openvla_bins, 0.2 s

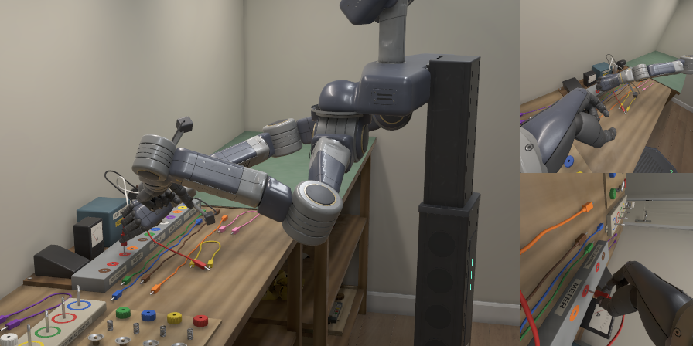R -325 156 1905, -73 54 41, -33 25 -91, 1, tips 18 35 124, 16 56 126, 7 45 62, -10 43 55, -22 42 51. L -162 58 1622, 49 56 66, 72 16 -67, 13, tips 15 -27 125, 15 -67 125, 6 -43 74, -10 -40 66, -21 -39 59. Base. Camera 681, 0 -97 -24

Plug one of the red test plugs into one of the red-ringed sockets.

129 130 129 130 127 131 0 127 128 128 128 128 128 128 128 128 128 128 128 128 128 128 128 128 128 128 128 128 35 128 128 128 128 128 128 128 128 128 128 128 128 128 128 128 128 128 128
